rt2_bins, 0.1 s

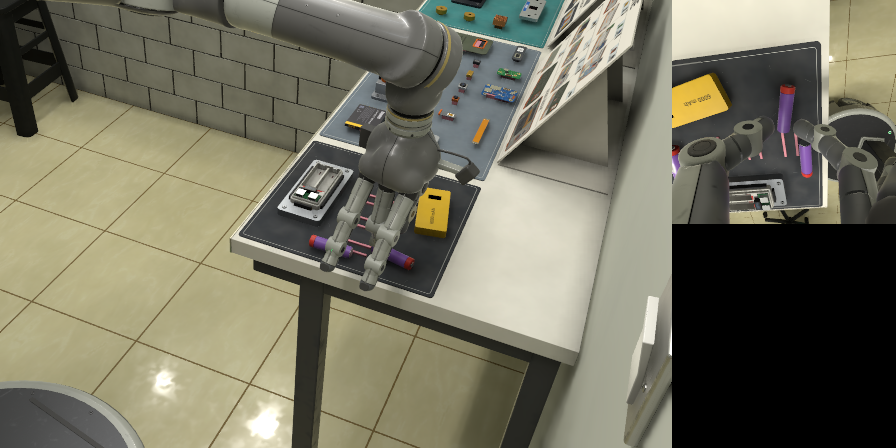R 467 -497 55, 2 1 -100, -100 -2 -2, 20, tips 0 -23 176, 30 125 157, 0 21 178, -30 125 157. Camera -306 -854 751, 67 39 -63, 55 -83 7

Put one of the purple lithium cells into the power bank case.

0 128 126 127 128 129 126 221 128 128 128 128 128 128 128 128 128 128 128 128
